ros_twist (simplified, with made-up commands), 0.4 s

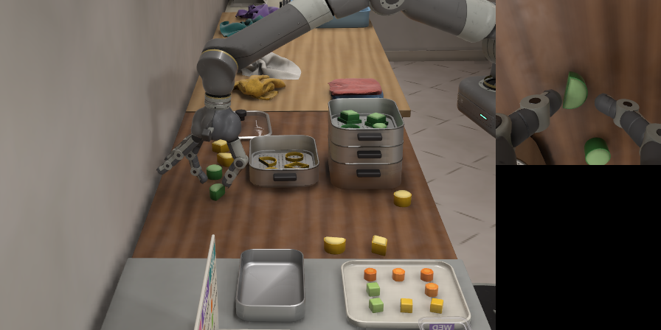R 792 24 55, 7 -3 -100, 90 -42 8, 35, tips 0 -30 176, 30 122 160, 0 28 178, -30 125 157. Base. Camera 972 1703 788, -14 -91 -39, -99 16 -2

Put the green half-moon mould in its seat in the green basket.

twist: {linear: {x: 0.000, y: 0.001, z: -0.048}, angular: {x: 0.00, y: 0.00, z: 0.00}}
gripper: {position: 0.022}
thumb: {thumb_x: 0.000, thumb_y: 0.012, thumb_z: 0.000}
index: {index_x: 0.000, index_y: 0.000, index_z: 0.000}
middle: {middle_x: 0.000, middle_y: -0.014, middle_z: 0.002}
ring: {ring_x: 0.000, ring_y: 0.004, ring_z: -0.001}
cmd_vel: {linear: {x: 0.000, y: 0.000}, angular: {z: 0.000}}
